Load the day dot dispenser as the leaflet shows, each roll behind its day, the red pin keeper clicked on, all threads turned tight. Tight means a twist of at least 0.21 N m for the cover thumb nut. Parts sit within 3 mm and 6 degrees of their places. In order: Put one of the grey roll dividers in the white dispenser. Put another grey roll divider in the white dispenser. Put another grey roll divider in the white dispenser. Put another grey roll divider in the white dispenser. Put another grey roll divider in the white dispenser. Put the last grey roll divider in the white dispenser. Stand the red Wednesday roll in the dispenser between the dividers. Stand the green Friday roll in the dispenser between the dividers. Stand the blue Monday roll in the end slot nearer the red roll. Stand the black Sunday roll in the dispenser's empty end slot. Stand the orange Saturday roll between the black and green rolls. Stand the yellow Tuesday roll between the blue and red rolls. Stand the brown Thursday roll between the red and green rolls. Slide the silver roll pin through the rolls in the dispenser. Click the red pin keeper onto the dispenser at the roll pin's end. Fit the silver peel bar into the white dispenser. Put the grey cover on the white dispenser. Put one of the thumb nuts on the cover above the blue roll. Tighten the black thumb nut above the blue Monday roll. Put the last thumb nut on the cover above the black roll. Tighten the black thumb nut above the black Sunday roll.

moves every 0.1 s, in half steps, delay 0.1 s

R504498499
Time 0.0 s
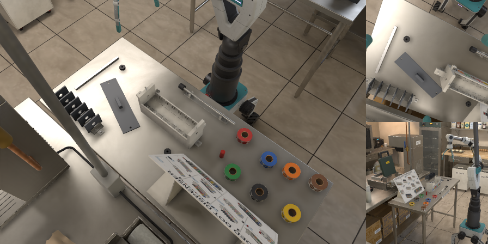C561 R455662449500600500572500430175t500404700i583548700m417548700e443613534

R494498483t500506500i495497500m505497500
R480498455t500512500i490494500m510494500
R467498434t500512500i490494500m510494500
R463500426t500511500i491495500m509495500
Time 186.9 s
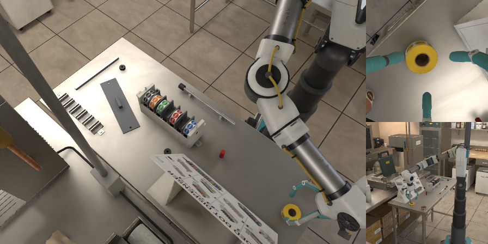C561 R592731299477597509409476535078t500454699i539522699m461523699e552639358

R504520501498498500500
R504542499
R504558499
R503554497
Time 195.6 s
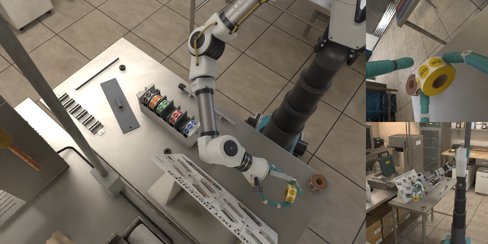C561 R590718311582548469454587516055t500471697i532514699m467515699e518670421

R473356525500502500500
R441384548502506500500
R413418571502510498500
R392456586500512498500
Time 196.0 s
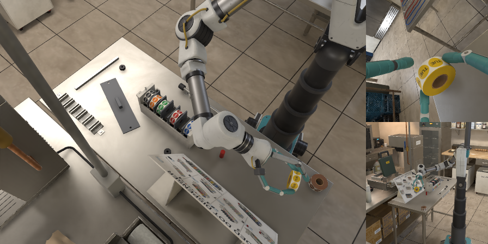C561 R580697317580549466454587518055t500471697i532514699m467514699e508660430

R381480592500512498500
R378494593500514498500
R378498593500514498500
R378498593500514500500
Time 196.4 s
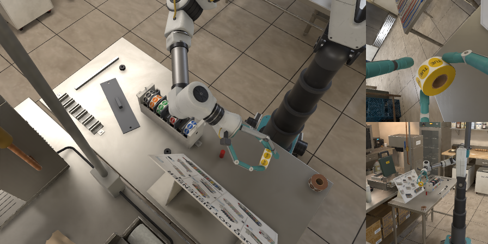C561 R559695334577548459457588522055t500471697i532514699m467514699e502651452

R378498595500514500500
R378498593500514500500
R378500593500514500500
R378498593500514500500
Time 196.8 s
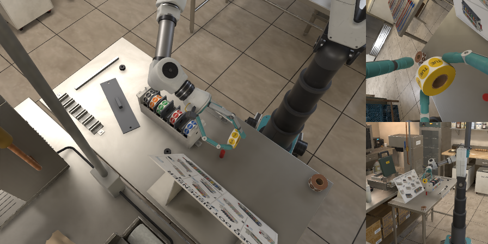C561 R536695350573548452459588525055t500471697i532514699m467514699e500639470

R378498593500514500500
R378498593500514500500
R381502590500512500500e493424534
R397520579500512500500e496454519
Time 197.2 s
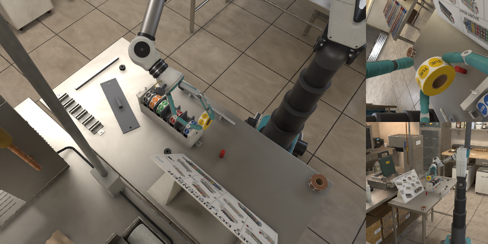C561 R514695366569548446461588529055t500471697i532514699m467514699e500624481

R418542562500510500500
R452562540
R476566522
R495546507
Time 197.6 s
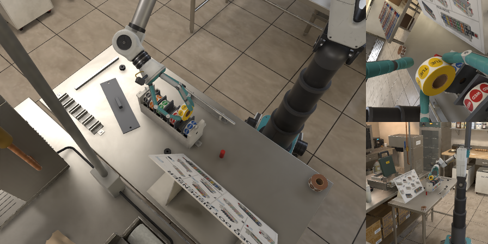C561 R502705375567548443463588530055t500471697i532514699m467514699e500626481

R502522502
hold
hold
hold
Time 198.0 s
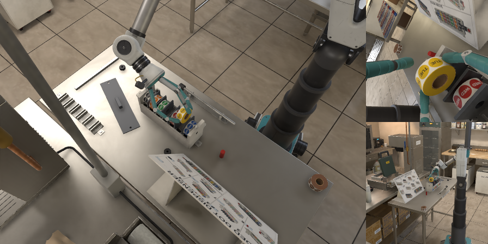C561 R502708375567548443463588530055t500471697i532514699m467514699e501629481

R506494499506502507500
R508494498511504512500
R508500498509502512500
R506512499
R504528499
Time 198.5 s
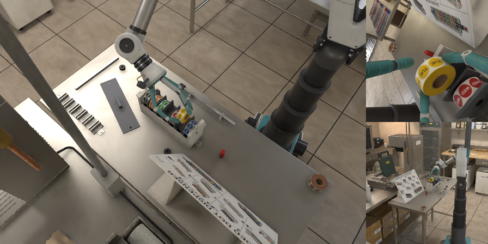C561 R503708375563554445459584535055t500471697i532514699m467514699e500625481

R504540501
R504552501
R504558501
R504554499
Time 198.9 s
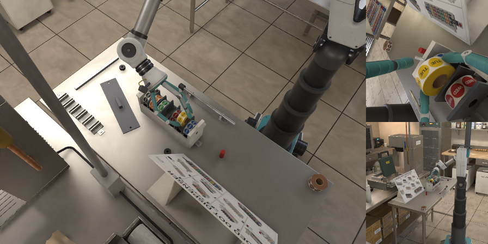C561 R503716374563554445458584535055t500471697i532514699m467514699e502633479

R504544499
R504524499
R504510501
hold
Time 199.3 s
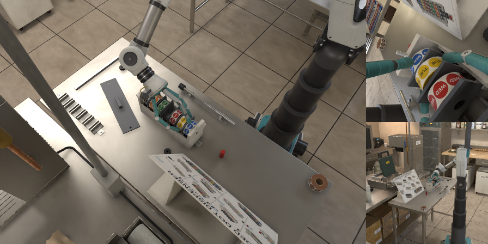C561 R503724374563554445458584535055t500471697i532514699m467514699e503639478

hold
hold
Rt500498500i490499498m511499498
R504496501t500489502i500505500m501504500
R504494501t500479502i511511501m490511501
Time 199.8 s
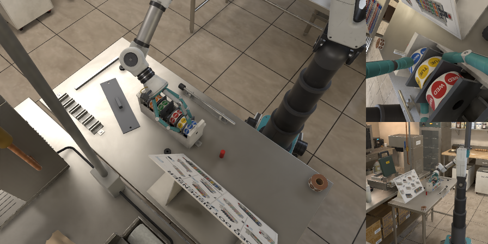C561 R503724374563554445458584535056t500469697i532514699m467515699e503638478

R504492501t500478502i515513501m486512501
R504492499i514510500m486510500
Rt500495500i507505500m489508500
R506494499m493507500
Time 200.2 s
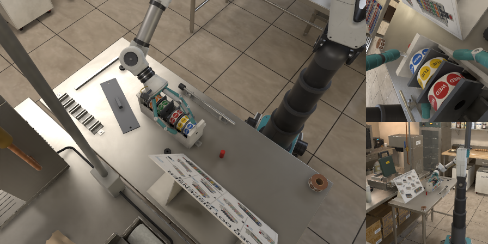C561 R503723374563554445458584535096t500445700i547528699m453526700e503638478

R506492499m499501500
R504490501i499499500m502499500
R504492501m503498500
hold
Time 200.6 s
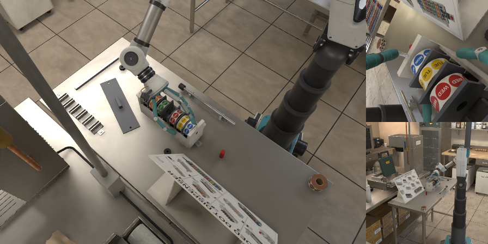C561 R503722374563554445458584535099t500445700i548528699m451529700e503637478

hold
hold
R504464499t500505500i496497500m504497500
R510434498500500502500
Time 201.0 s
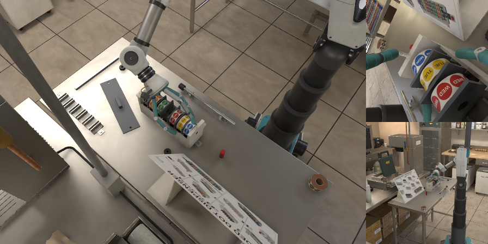C561 R504721374563554445458584535095t500446700i547527699m453527700e503636479

R532422489504496509500t500505500i496498500m504497500
R563432480506492517500t500505500i495498500m504498500
R600456463510486526500i495498500m504498500
R626474451512482534500t500504500i495497500m505497500
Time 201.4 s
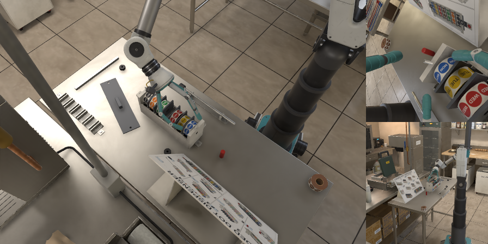C561 R512710371560562450450579536082t500453700i541524699m459524700e500623481

R643486443513480538500t500501500i499499500m502499500
R649488442513480540500
R649490442513480540500
R649492442516480542500
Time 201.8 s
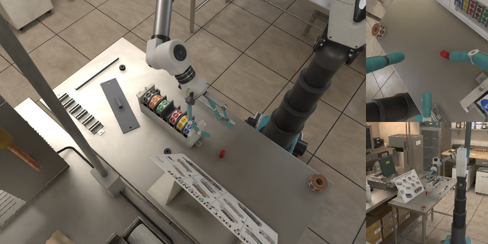C561 R537709361549578462429562534078t500455700i539523699m461523700e498629474

R646494440516480542500
R646494438516480542500
R646494440516480542500
R648494440514480544500
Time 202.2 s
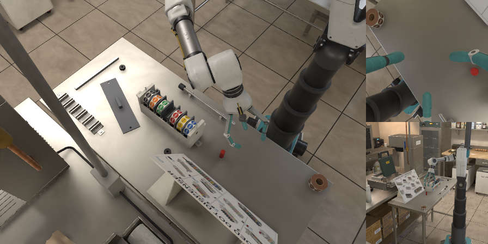C561 R561710351533591476413539529078t500455700i539523699m461523700e500647448

R648492440514480544500
R651492441514480544500
R653494443516480542500
R656494444516480542500e622486269
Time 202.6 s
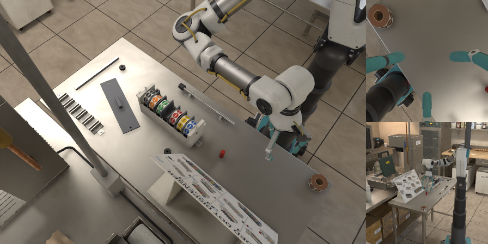C561 R585710341511599487403513520078t500455700i539523699m461523700e514659407

R656496444514478542500e625436273
R650502446514478542500e637396282
R638524450513480538500e648394319
R621548456511484532500e651422368
